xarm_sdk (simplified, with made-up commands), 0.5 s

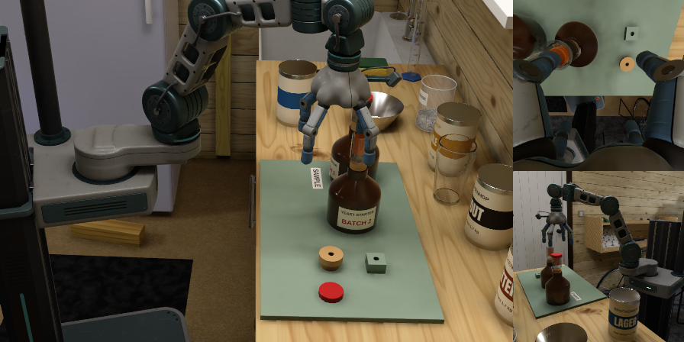R 490 -325 247, 0 0 -100, -86 -51 0, 144, tips 0 -82 157, 81 0 157, 0 82 158, -82 0 157. Base. Camera 31 -1419 938, 22 81 -55, 97 -25 3
arm.set_servo_cartesian([489.9, -324.9, 246.6, 180.0, 0.1, -59.6])
arm.set_gripper_position(765)
arm.move_thumb(0.0, -81.7, 157.4)
arm.move_index(81.4, 0.0, 157.4)
arm.move_middle(0.0, 81.7, 157.6)
arm.move_ring(-81.5, 0.0, 157.2)
base.move(0.0, 0.0, 0.0)

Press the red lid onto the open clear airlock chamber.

arm.set_servo_cartesian([492.8, -327.1, 241.2, 180.0, 0.0, -59.5])
arm.set_gripper_position(767)
arm.move_thumb(0.0, -82.4, 156.9)
arm.move_index(81.8, 0.0, 157.3)
arm.move_middle(0.0, 82.1, 157.5)
arm.move_ring(-81.9, 0.0, 157.1)
